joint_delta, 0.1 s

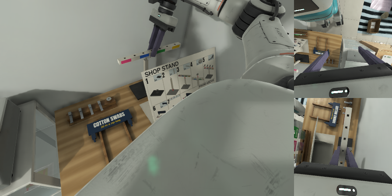R joints 101 70 -92 68 -70 93 -73, 496 -468 260, 10 34 -94, 96 -28 0, 24. L joints 153 39 -112 104 140 -100 60, 329 174 462, 0 0 -100, 0 100 0, 128. Torso joints 389. Base. Head -46 50. Camera 124 -56 574, 45 -46 -76, -72 -70 0

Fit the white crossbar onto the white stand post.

R491492499459493503467476 L500500500500500499500500 B500500500
